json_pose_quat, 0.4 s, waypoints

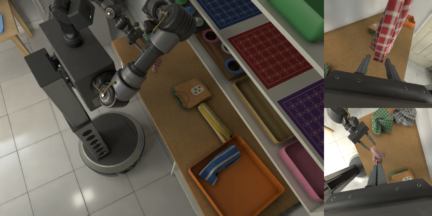R 450 6 1193, 11 24 -96, 96 -28 4, 2. L 449 110 975, 23 -85 -47, -97 -26 0, 42. Base. Camera -63 -752 2175, 27 35 -90, 82 -57 2
{"right": {"position": [0.450, 0.006, 1.193], "rotation": [0.065, -0.790, -0.598, -0.118], "gripper": 0.002}, "left": {"position": [0.449, 0.110, 0.975], "rotation": [0.314, 0.681, -0.521, 0.408], "gripper": 0.042}, "base": [0.000, 0.000, 0.000]}

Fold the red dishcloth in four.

{"right": {"gripper": 0.000}, "left": {"position": [0.450, 0.103, 0.971], "gripper": 0.039}}
